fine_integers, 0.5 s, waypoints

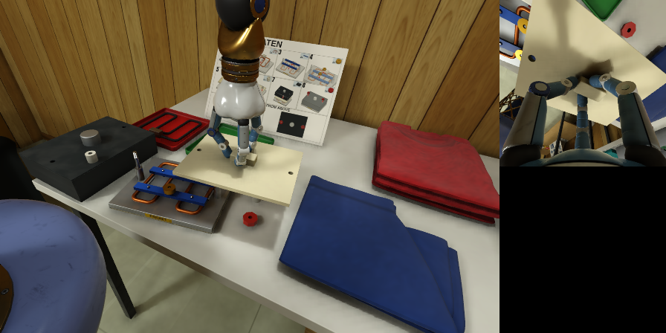R 480 -91 138, 1 -1 -100, 15 -99 1, 21, tips 0 -17 146, 18 10 146, -17 9 146. Camera 109 -271 416, 74 30 -60, 42 -90 7
48016,-9091,13828,31263,2371,127,2130,0,-1666,14567,1753,1026,14601,-1675,892,14617

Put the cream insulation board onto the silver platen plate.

47226,1146,13677,31277,2997,35,633,0,-395,13944,-211,168,13600,323,-9,13518
